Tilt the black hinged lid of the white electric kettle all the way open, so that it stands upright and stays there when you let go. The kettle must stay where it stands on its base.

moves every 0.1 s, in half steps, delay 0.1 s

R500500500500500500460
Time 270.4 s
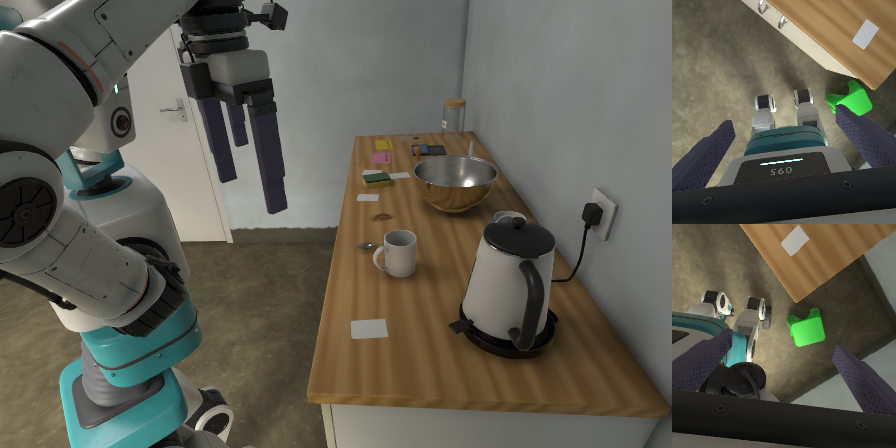C531 R467555364500600500563500422128e436523306 L441555432500600500562500422128e377514461

R517502505500500498460e518504501
R543508512501502496460e547510503
R573514521503504495500e573516507
R595518527505506493460e582520513
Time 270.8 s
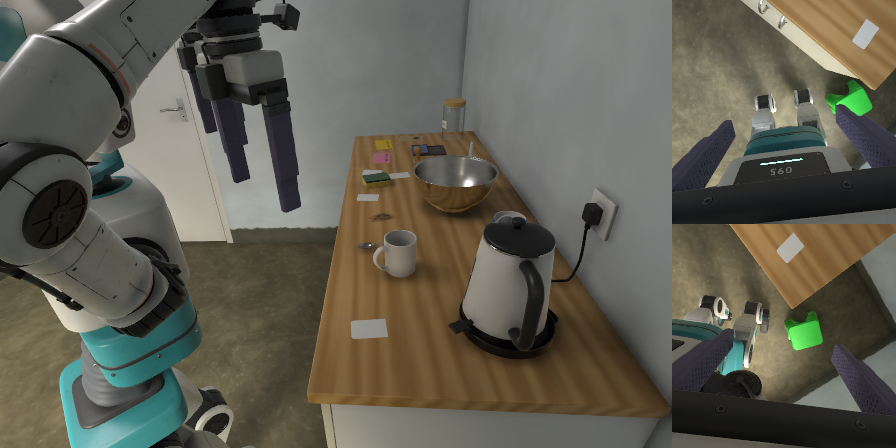C531 R473556366502600501562499421114e441524306 L441555432500600500562500422128e377514461

R606520531506508491460e565512518
R606520531506508489466
R606520531506508487500
R608520530506508487500
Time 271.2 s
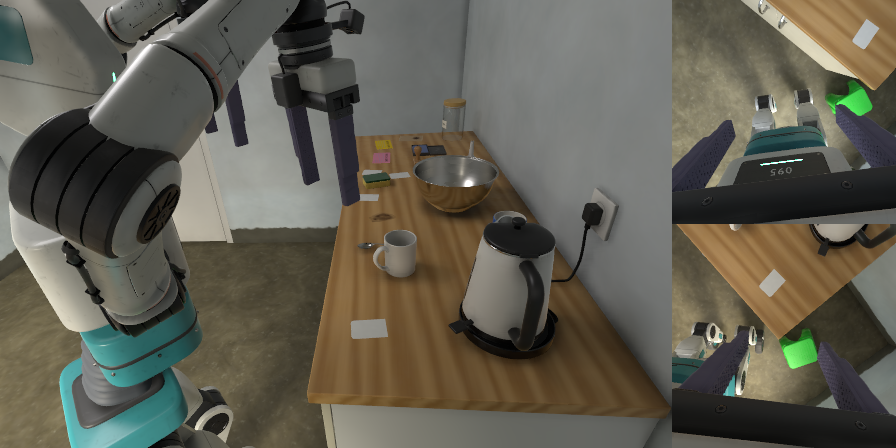C531 R496560373508600504557499418078e456526311 L441555432500600500562500422128e377514461

R608522530508508486500
R608522530508508486500e546516526
R608522530507508484500e546516528
R608524530507508484500e540514529
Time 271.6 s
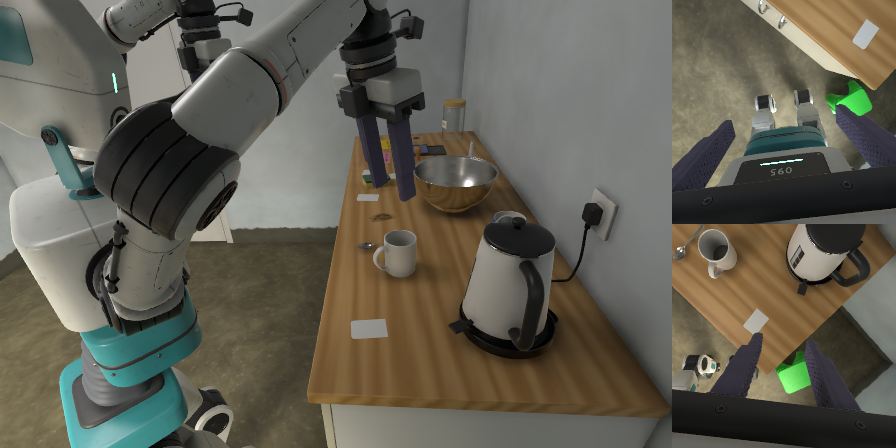C531 R520565379517598508552498414054e465528318 L441555432500600500562500422128e377514461

R606522531507510482500e542520529
R608524530509512482500e540520529
R608528530510512480500e537524525
R606530531510512478500e537528522
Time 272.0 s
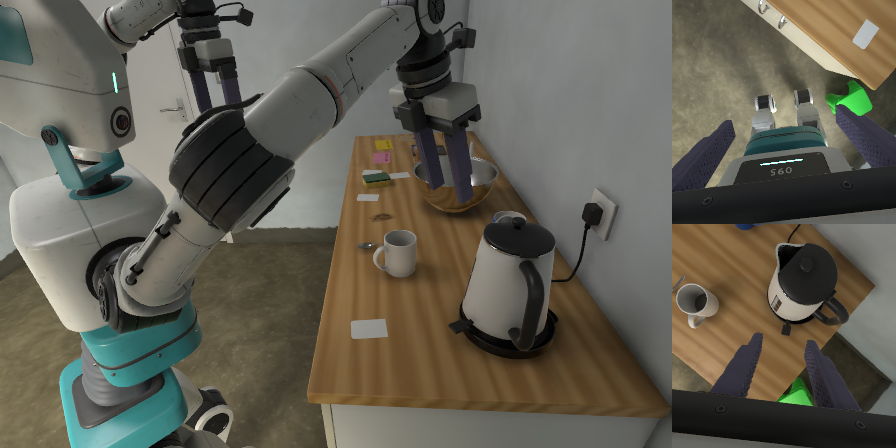C531 R544571386529595511544497410054e475532325 L441555432500600500562500422128e377514461

R604532531512516475500e530524517
R599534528515518473500
R577532522513516473500
R550526515510512478500
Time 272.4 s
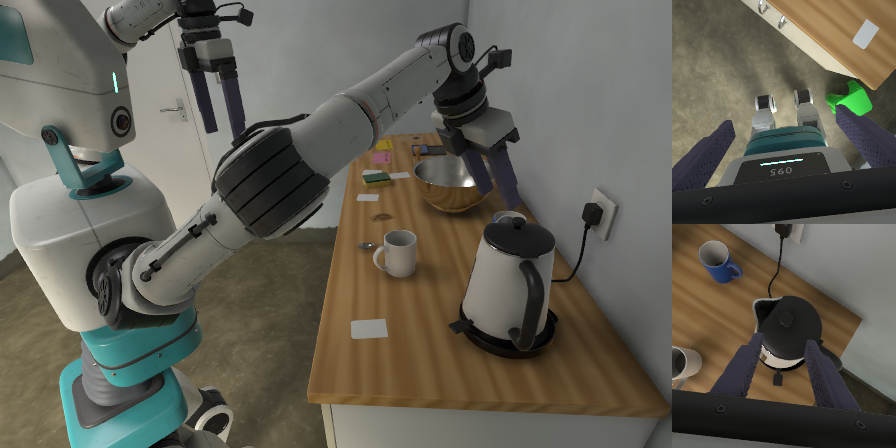C531 R566579392547587515532499405054e482537330 L441555432500600500562500422128e377514461

R526514509507508484500
hold
R500498502502500498500
hold
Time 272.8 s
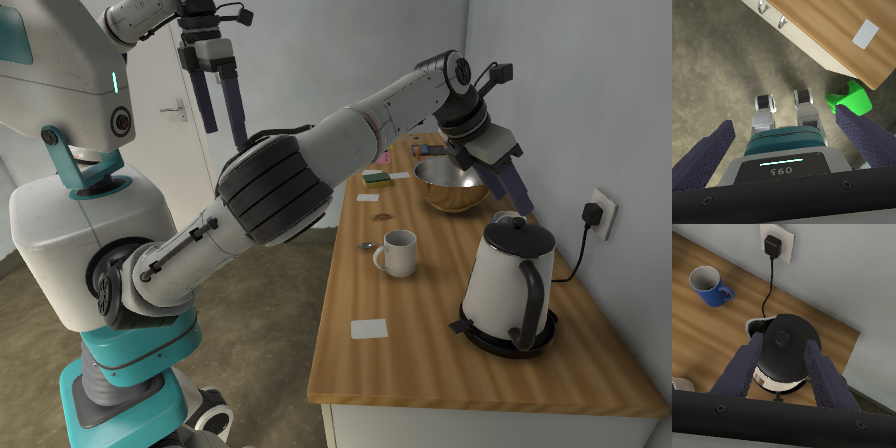C531 R571582393555582515528500404054e483538329 L441555432500600500562500422128e377514461

R500500500500500500492
R504510501
R509522504
R514534508
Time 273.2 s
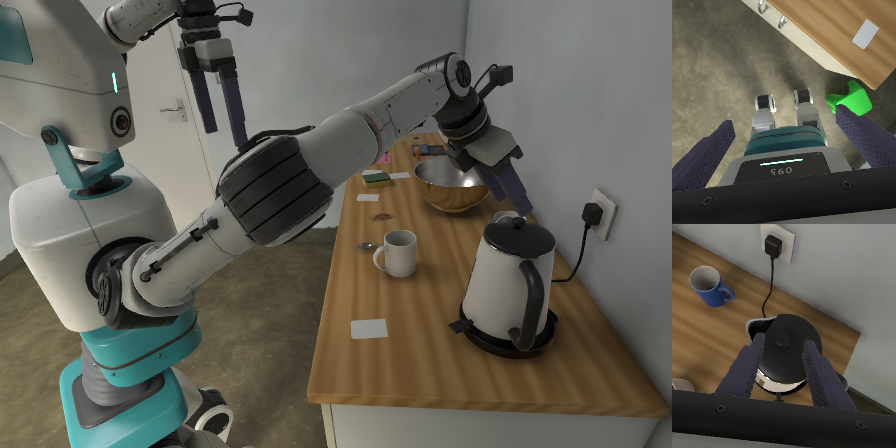C531 R571583394555582516528500404045e483538329 L441555432500600500562500422128e377514461

R518538507
R520536506
R517530505
R513520504
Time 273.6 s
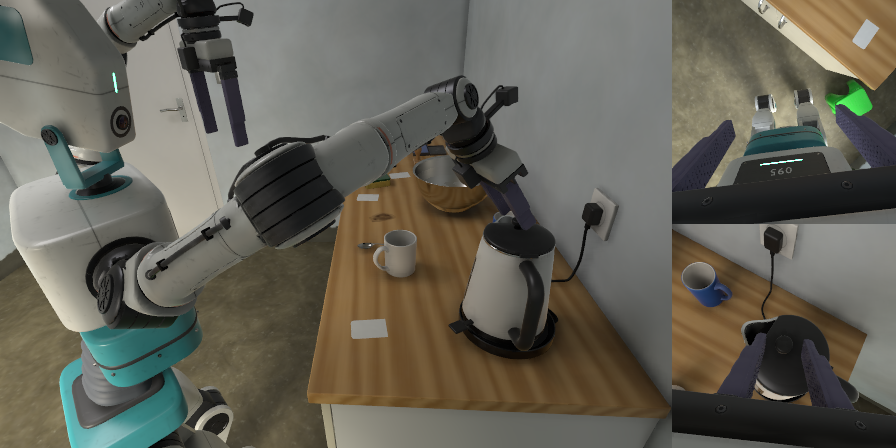C531 R575591395555582515527500404046e486541331 L441555432500600500562500422128e377514461

R509512502
hold
R500502502
R500500500500500500473
hold
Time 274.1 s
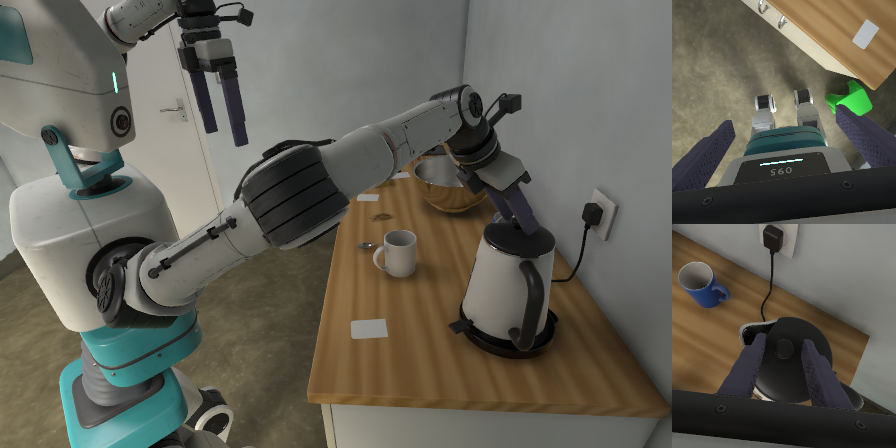C531 R577593396555582516528500404046e487542332 L441555432500600500562500422128e377514461

R500500500
hold
hold
hold
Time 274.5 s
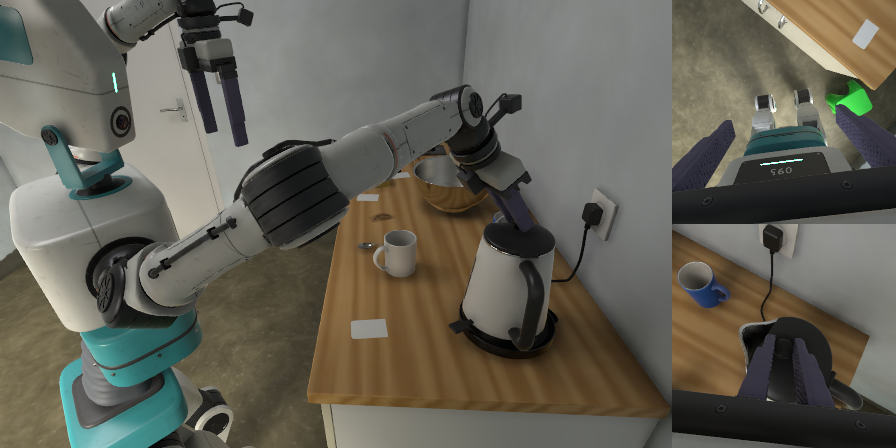C531 R577593396555582515528500404023e487542332 L441555432500600500562500422128e377514461

hold
R500500500500500500495
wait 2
R500496500510500498500
R500490498518500497500
R499484494526500497500
R499480492532500496500
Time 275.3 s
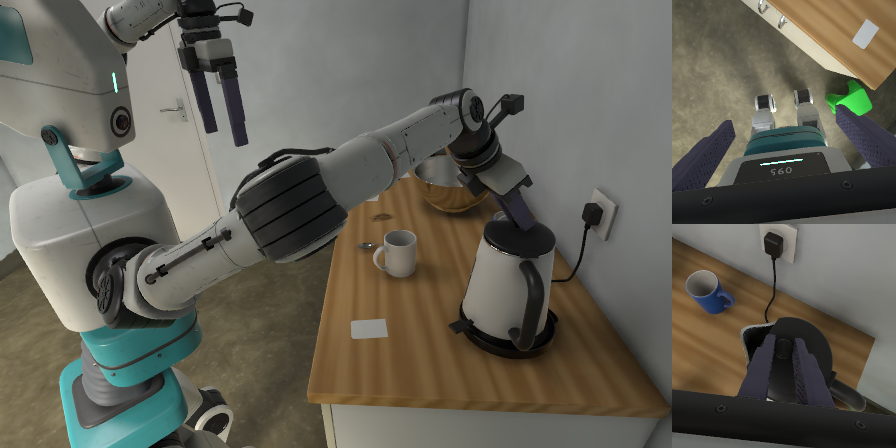C531 R577592395557579523528508404023e486543328 L441555432500600500562500422128e377514461

R498478490534500496500
R498478490534500496500
R498480488534500496500
R498480488534500496500
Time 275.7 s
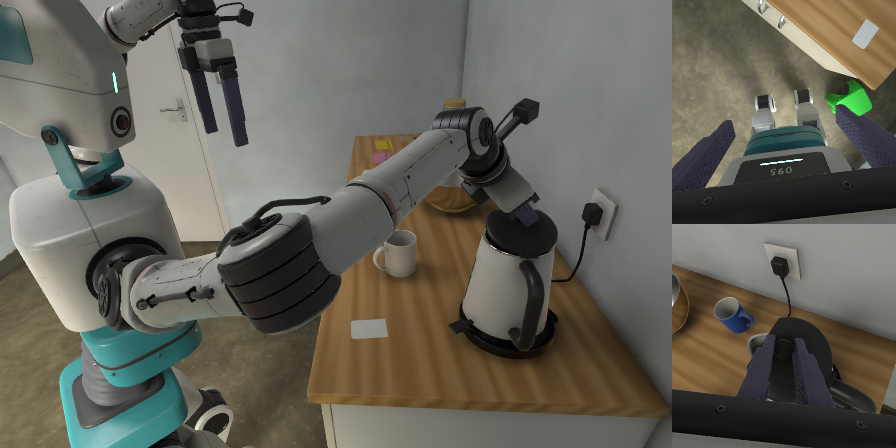C531 R576587393559569542528531409023e484550314 L441555432500600499562500422128e377514461

R497482486534498496500
R497482484536498495500
R497484484536500495500
R497484482534500496500
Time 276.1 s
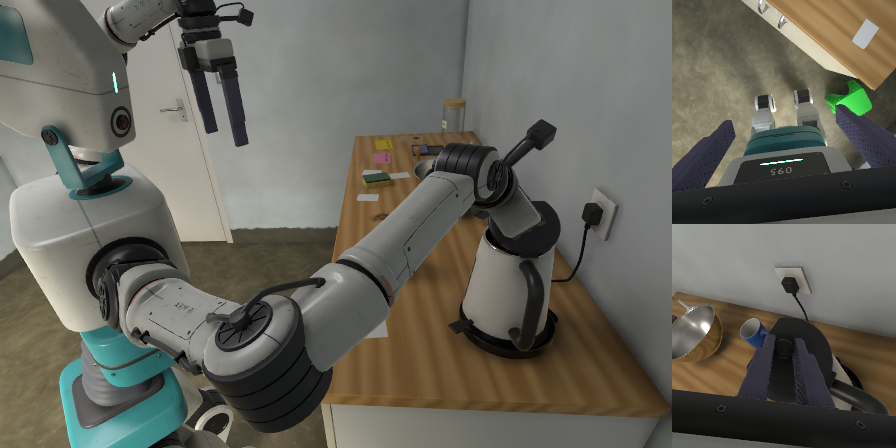C531 R576583389562552559530554421023e481564302 L441555432500600499562500422128e377514461

R495486483534500496500
R497486482534500496500
R496488480534500496500
R496490480534500496500
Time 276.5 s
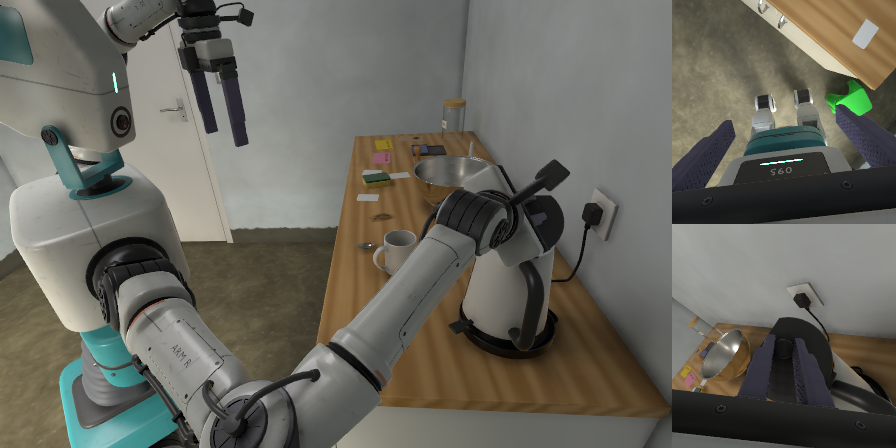C531 R575580385563533570532571437023e478581294 L441555432500600500562500422128e377514461

R496490478534500496500
R496492478534500496500e478570494
R496494478534500496500e477568498
R494496479534500496500e479572506
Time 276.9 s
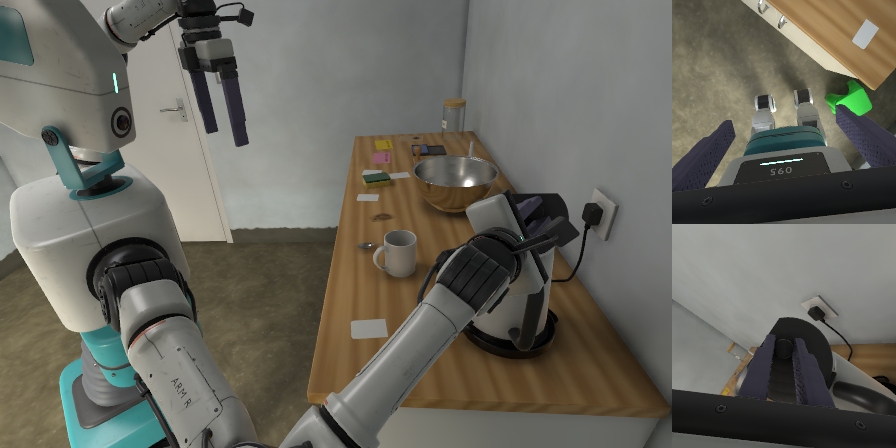C531 R575579380564511576535584458023e473599292 L441555432500600500562500422128e377514461

R496496480532500496500e482568512
R497498482528498497500e485560515
R496498489520498496500e489548516
R497498493514500497500
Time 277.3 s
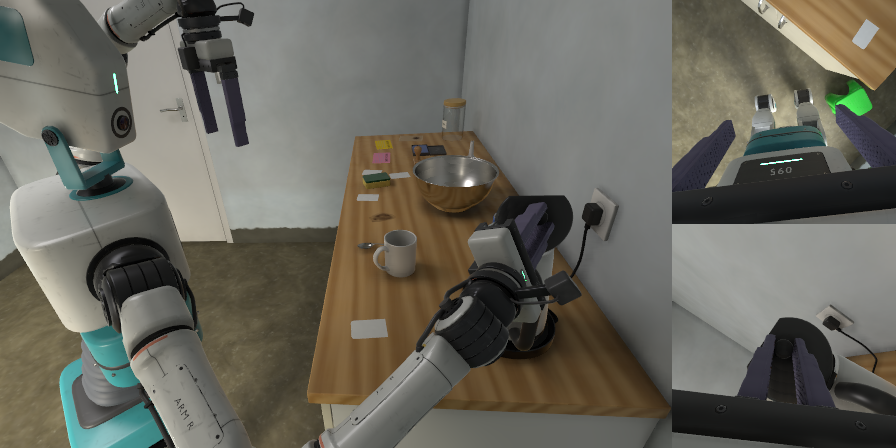C531 R574579376564491577538590478023e469614295 L441555432500600500562500422128e377514461

hold
hold
R498498500
hold
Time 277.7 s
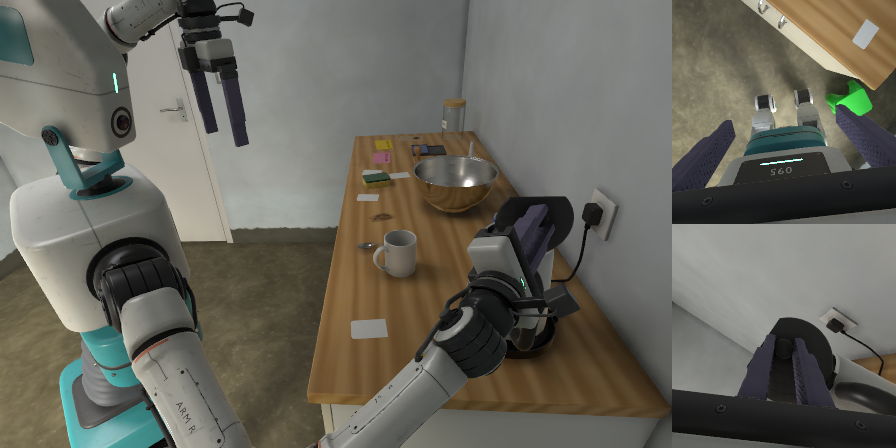C531 R574579375564488576539590481023e468618296 L441555432500600500562500422128e377514461

R500498500502500500515
hold
hold
R498498500
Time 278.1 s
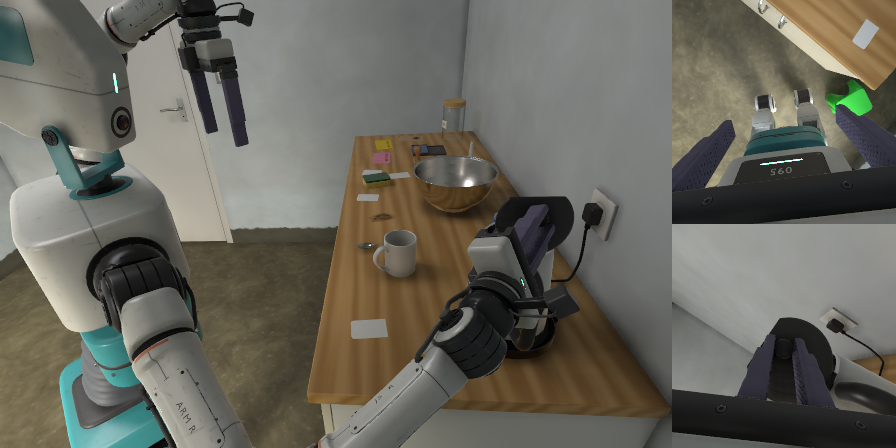C531 R574579375564488576539590482023e468619296 L441555432500600500562500422128e377514461

hold
hold
R498504498500500500512
R484506489
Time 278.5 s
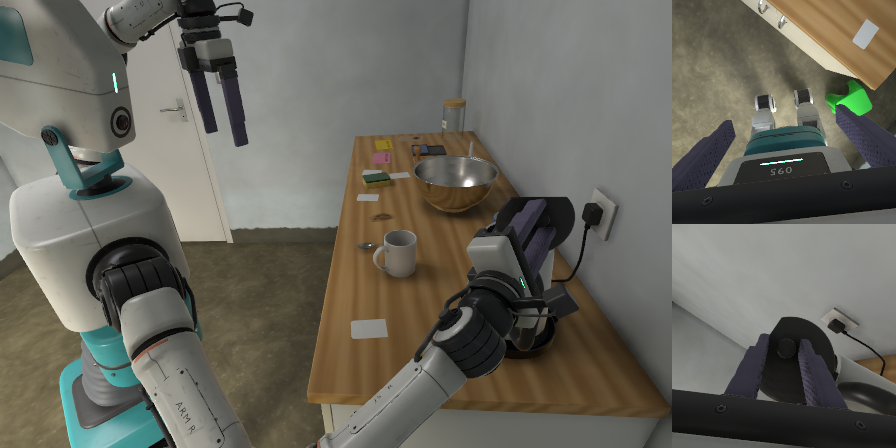C531 R574578375564487576539590482047e468619296 L441555432500600500562500422128e377514461

R467510478500500500514
R449512469
R438512465500500500512
R436510463
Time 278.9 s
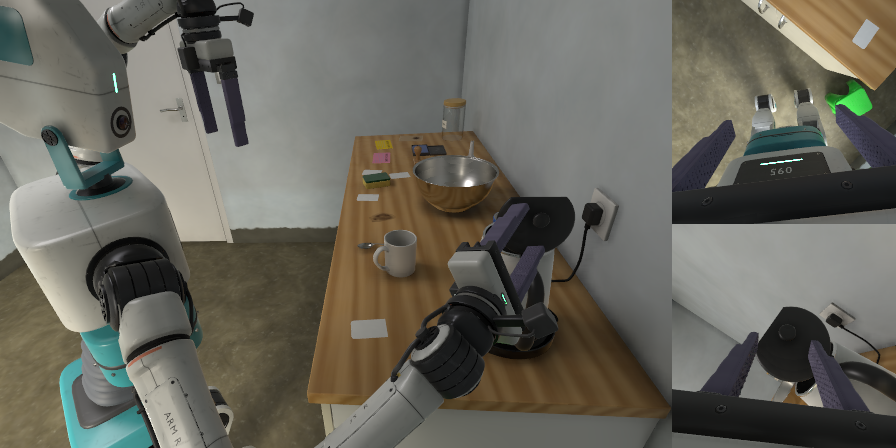C531 R565580369564487576539590482074e461624295 L441555432500600499562500422128e377514461

R438506463
R447504469500498500500
R463502478
R482500489
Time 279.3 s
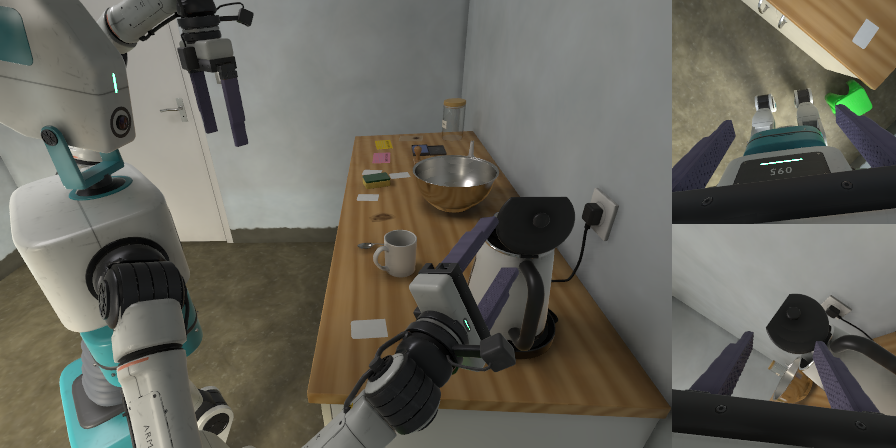C531 R552582362564487576539590482076e449631294 L441555432500600499562500422128e377514461

hold
hold
hold
hold
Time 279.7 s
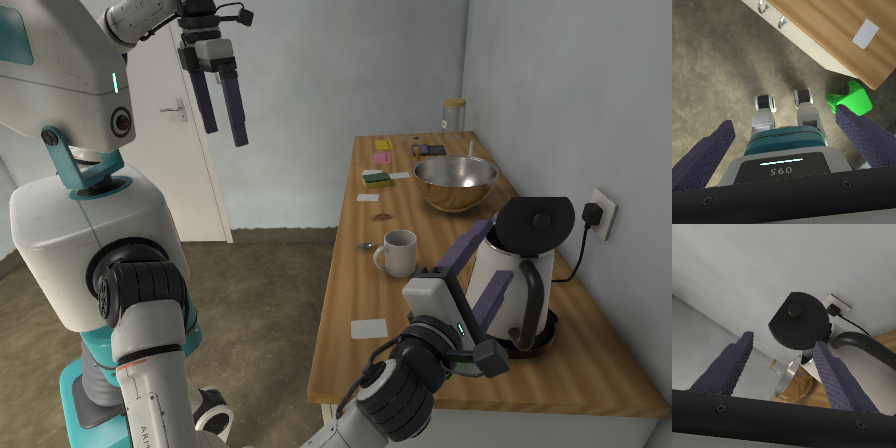C531 R551582361564487576539590482076e447632294 L441555432500600500562500422128e377514461

hold
hold
hold
hold
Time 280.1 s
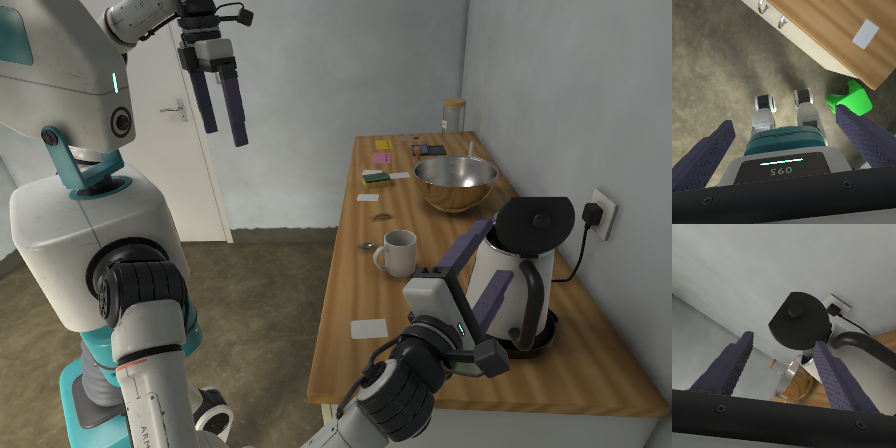C531 R551582361564487576539590482076e447632294 L441555432500600500562500422128e377514461

hold
hold
hold
hold
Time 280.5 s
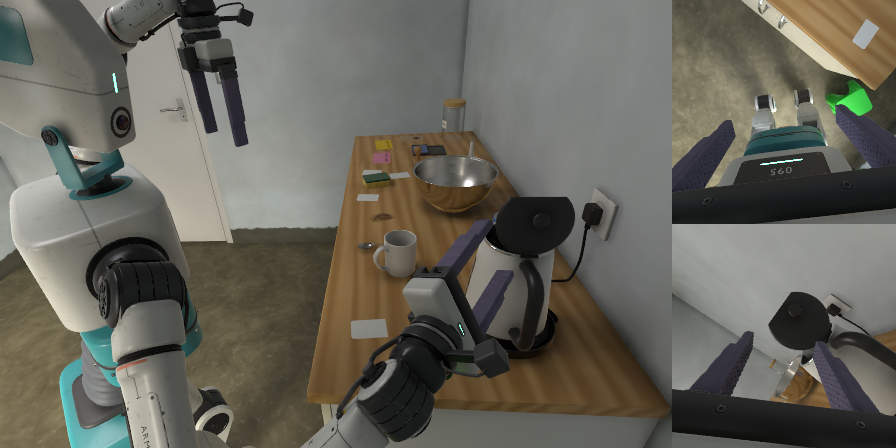C531 R551582361564487576539590482076e447632294 L441555432500600500562500422128e377514461

done
